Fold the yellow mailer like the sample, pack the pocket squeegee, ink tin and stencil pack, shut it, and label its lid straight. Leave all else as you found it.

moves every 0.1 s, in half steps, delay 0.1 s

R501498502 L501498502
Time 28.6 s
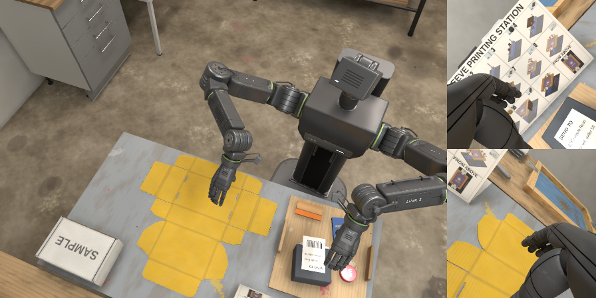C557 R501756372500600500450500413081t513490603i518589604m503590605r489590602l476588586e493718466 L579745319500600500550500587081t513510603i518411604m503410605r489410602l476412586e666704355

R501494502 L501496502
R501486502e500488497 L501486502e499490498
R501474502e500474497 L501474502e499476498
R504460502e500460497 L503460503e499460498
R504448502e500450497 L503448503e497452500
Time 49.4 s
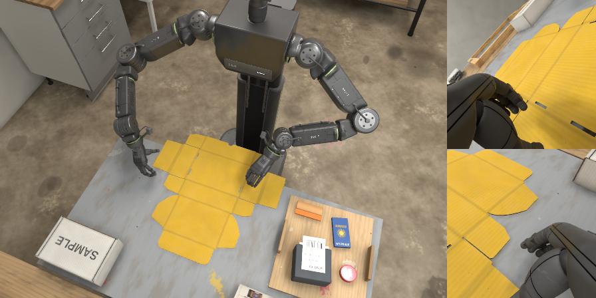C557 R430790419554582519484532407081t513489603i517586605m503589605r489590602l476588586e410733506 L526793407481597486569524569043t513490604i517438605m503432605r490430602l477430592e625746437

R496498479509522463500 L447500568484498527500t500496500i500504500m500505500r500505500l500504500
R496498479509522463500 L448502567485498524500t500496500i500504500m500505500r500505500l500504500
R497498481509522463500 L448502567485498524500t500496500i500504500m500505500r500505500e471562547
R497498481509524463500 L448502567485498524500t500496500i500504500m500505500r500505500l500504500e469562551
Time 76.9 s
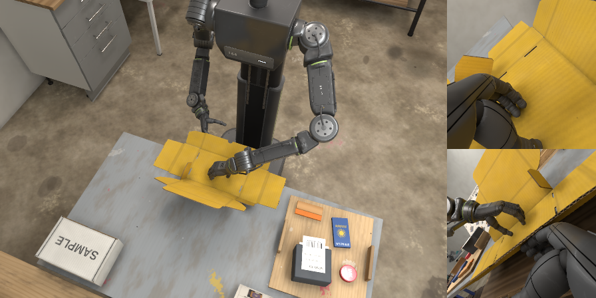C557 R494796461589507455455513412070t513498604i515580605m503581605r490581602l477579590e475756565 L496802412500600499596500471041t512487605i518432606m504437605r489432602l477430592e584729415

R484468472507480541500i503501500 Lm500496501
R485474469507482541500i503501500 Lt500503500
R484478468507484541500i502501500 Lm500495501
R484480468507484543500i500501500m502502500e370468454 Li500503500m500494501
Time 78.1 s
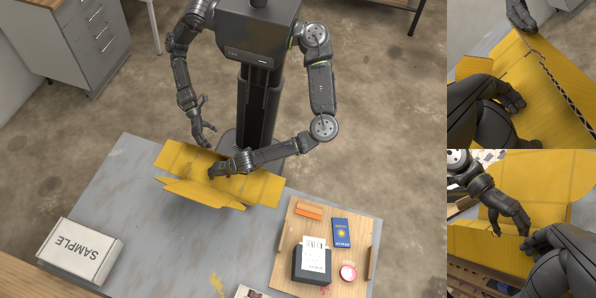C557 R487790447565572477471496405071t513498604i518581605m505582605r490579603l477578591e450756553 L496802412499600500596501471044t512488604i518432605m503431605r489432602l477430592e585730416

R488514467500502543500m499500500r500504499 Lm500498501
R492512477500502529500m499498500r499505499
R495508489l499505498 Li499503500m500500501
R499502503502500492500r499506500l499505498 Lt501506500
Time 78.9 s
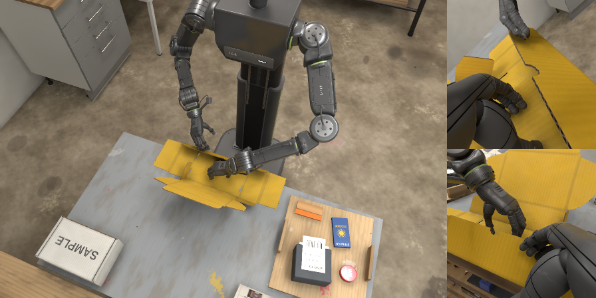C557 R485790448558578478471494405071t513498604i518581605m504581605r490584602l477584588e453758552 L496802412499600500596501471044t512489604i518433606m503431605r489432602l477430592e585730416

R490518583510508501500r499501499l499500500 Lm501501501
R466520584500508500500r499500499l500498501
R444514582491506501500r500498500 Li500501500m500502501
R423506576485504503500m499500500r501497501
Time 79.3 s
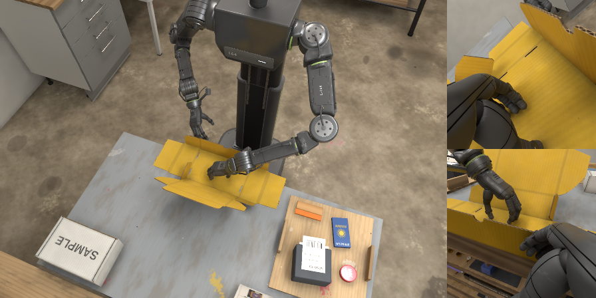C557 R481793463557579476466496406071t513498604i518581605m504581605r489584601l477582589e451747568 L496802412499600499596500471044t513489604i518434605m504431605r489432602l477430592e584730415

R421500569483504504500
R445498543487502502500 Li500499500m500503501
R473498520r500499500 Lt500505501i500499501
Li500498501
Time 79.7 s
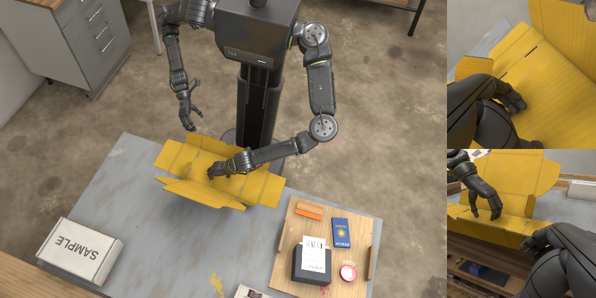C557 R471792472556577469465488407071t513498604i518581605m503581605r490582602l477582589e442734574 L496802412500600499596500471044t513489604i518435605m504431605r489432602l477430592e584730415

hold
Li500497500m500503501
R502502499 Lt500506500m500504501
R506508494498506501500 Li500497500
R511518488494512502500
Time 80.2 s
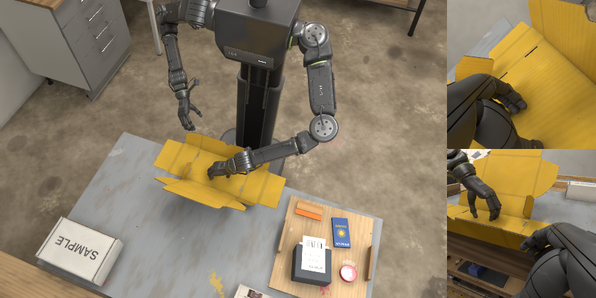C557 R470793472556577469465488407071t513498604i518581605m503581605r490581602l477582589e441733574 L496802412500600499596500471044t513489605i518433605m504431605r489432602l477430592e584729415

R516526480491518504500 Li500498501
R518528476488522503500
R517524479491518504500 Li500498500m500504501
hold
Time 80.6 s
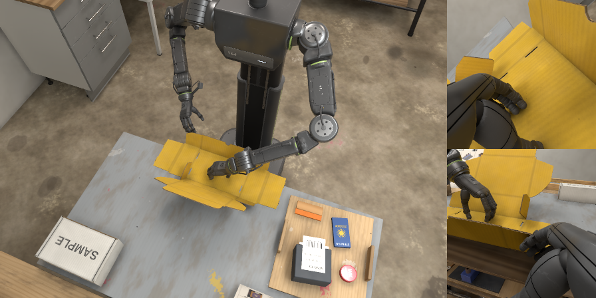C557 R472796469552576461457483411071t513498604i518581605m503581605r490581602l477582589e451740576 L496802412499600499596501471046t513490605i517432606m503431606r489432602l477430592e585730416

Lm500505500
Lt500503500
R501500497 Lt500502500i500501500
hold
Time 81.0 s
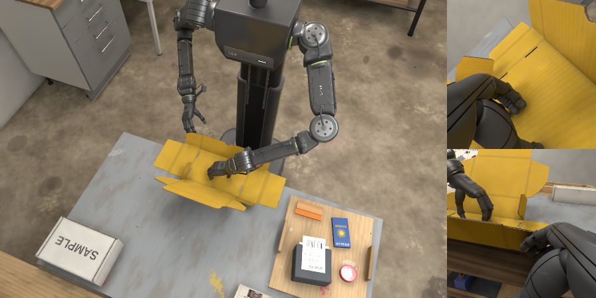C557 R473798468549575456453481414071t513498604i518581605m503581605r490581602l477582589e457743576 L496802412499600499596501471048t513492605i517431605m503432605r489432602l477430592e585730416

Lt500501499i500501500m500505500
Rt500502500m500499500l500499500 Lt500500499
R492496488503500498500t500506500i500496500m500495500r500495500l500496502 Li500502500
R478488474507500496500l500495502 Lt500499500
R470482458510500493500t500506500i500496500m500495500l500495502 Lt500498501
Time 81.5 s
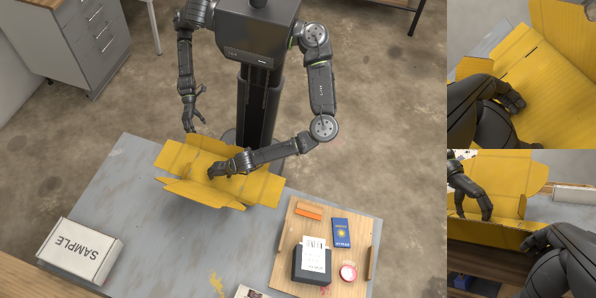C557 R472798467550575457453482413065t513501604i518579605m503578605r490579602l477578590e456743574 L496802412498600500596501471048t512492604i517431605m503431605r489432602l477430592e585730416

R473480444513500494500t500506500i500496500m500495500r500495500l500496501 Li501503500m500506500
R482480435514500493500t500506500i500496500m500495500r500495500l500494500 Lt500497501
R492484433514500493500t500505500i500496500m500495500r500495500
R503486436514500493500t500505500i500496500m500495500r500495500l500496500 Lt500497500i501504500
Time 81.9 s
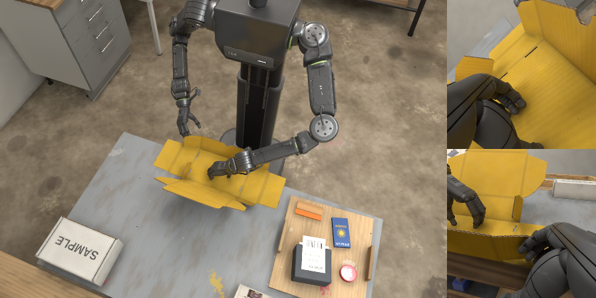C557 R468794458553576463453490412052t513508604i517573605m503572605r490573602l477571592e452749566 L496802412499600499596501471047t513491604i518431605m503433605r489432602l477430592e585730415

R514490441513500494500t500505500i500496500m500495500r500495500l500495500 Lt500496500
R524492449511500495500i501495500m500495500r500495500l500494500
R529494457508500497500t500504500i501495500m500495500r500495500 Li500505500m501503501
R534496468t500504500i501495500m500495500r500495500l500495500 Lt500495500i500506500
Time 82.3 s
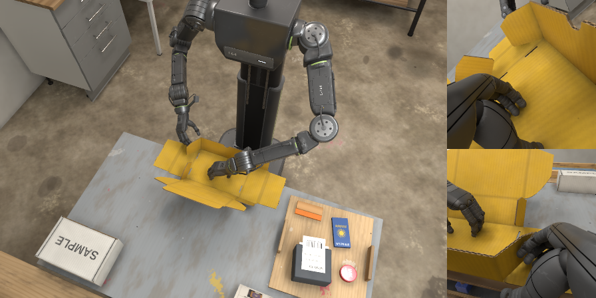C557 R470793449556577468452498412040t513513604i517566605m503566605r490567602l477565592e454756557 L496802412499600500596500471046t513491604i518430605m503434605r489432602l477430592e585730415

R537498476502500499500i500495500m500495500r500495500l500494500 Lm501502501
R531500482t500504500i500495500m500495500r500495500
R520502482t500504500i500495500m500495500r500495500l500495500 Lt499494500i500506500m500501501
R510504486t500504500i500495500m500495500r500495500l500495500 Li500506500
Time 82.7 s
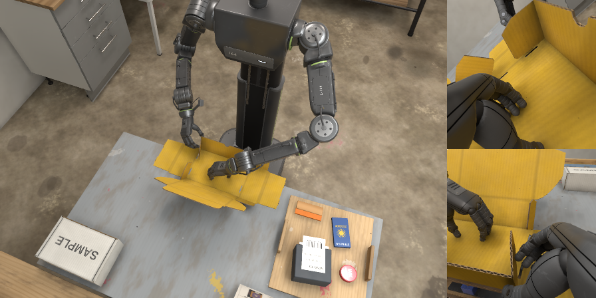C557 R475792445556577469452500412031t513517604i517560605m503560605r490561602l477560592e458759554 L496802412499600499596501471046t513491604i518431605m504434605r489432602l477430592e585730416

R506504487t500499500i500501500m500495500r500495500l500495500 Lt499494500
R508504490m500495500r500495500l500495500 Lt499494500i500506500m500501501
R510502493m500495500r500495500l500495500 Lt499493500m500500501
R513502498m500495500r500495500l500496500
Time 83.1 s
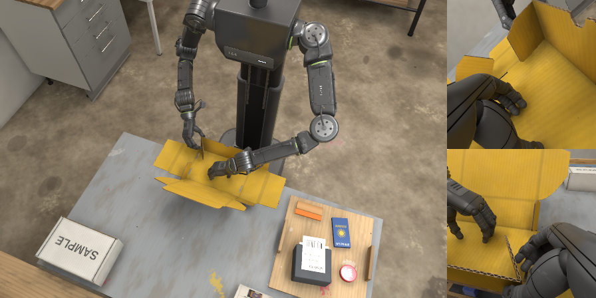C557 R476793443556577469452500412028t512516605i517559605m503553605r490554602l477553592e460760552 L496802412499600499596501471045t513490605i518432606m503434605r489432602l477430592e585730415

R514500500m500495500r500495500l500495500 Li500507500
R516500502t501503500i500499500m501500500r500498500l499500500 Li500507499
R516500502t501511498i500496499m500499499l500502500 Lm500499500
R513500501t501512498i500495499 Lt499493499
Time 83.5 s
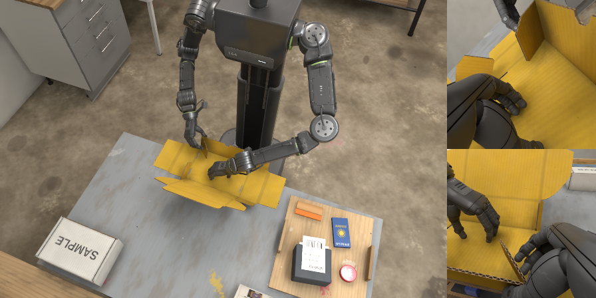C557 R478793444556577469452500412026t512516605i517559605m503550605r490550602l477549592e462760552 L496802412499600500596501471044t513490605i518434605m503433605r489432602l477430592e585729415

R513500501t502512498i500495499m500497499r500499500l500501500
R510500501i500496499m501494498l500499500 Li499500500m501500501
R506500501t502508499i500496500m501493498r500498500l500498500
R503500501t502508498i500496499m500492497r500498500l500498500 Li499499500
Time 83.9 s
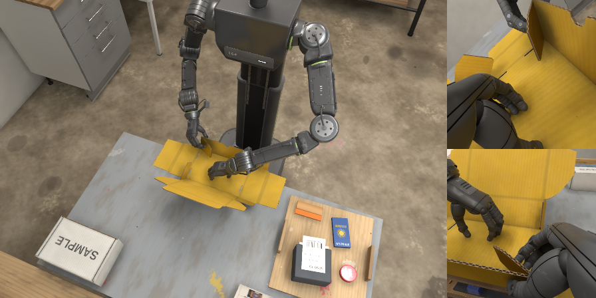C557 R480793444556577469452500412014t512525603i517553604m504550605r490549602l477551592e463761553 L497802412500600499596500471042t513489604i518437605m503432605r489432602l477430592e585729415

Rt502509498i500496500r500498500l500498500 Lt499494500i499498500
Rt503510497i500495499m500493498r500497500l500498500 Li500497501
Rt502508498i500497500 Li500496501
Rt502508498i500498499r500496498 Li500496501m501501502
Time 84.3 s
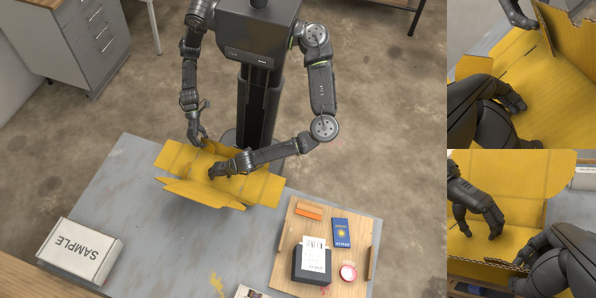C557 R480793444556577469452500412006t512529603i517548603m503546604r490547603l477548592e463760553 L497802411500600499596500471042t513488604i517436605m503431605r489432602l477430592e585729415

Rt502510497i500498499m501494497r500495498 Li500495501
Rt503511496 Lt498495500i500494501m500502502
Rt503513496i500497500m500492497l500497500 Li500493501
Ri500497500m500492497
Rr501495498 Li501493500
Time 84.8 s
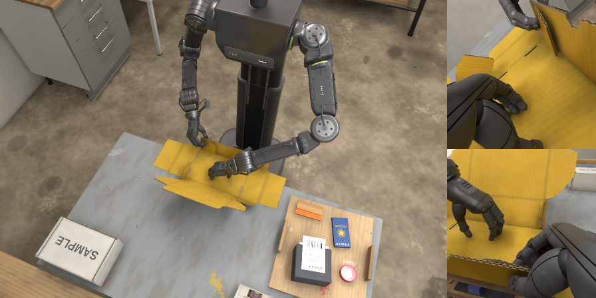C557 R480793444556577469453499412003t512529603i517545603m503545605r489547603l477546592e463760553 L497802411499600499596501471042t513488605i517435606m503432605r489432602l477430592e585729416

Rt503514496i500497499m501490496l500498500 Li501493500
R500500500i500497499 Lt498496500i501493500m501502501
Rt503515495l500498500
Rt503516495i500497499m501489495 Li500499500
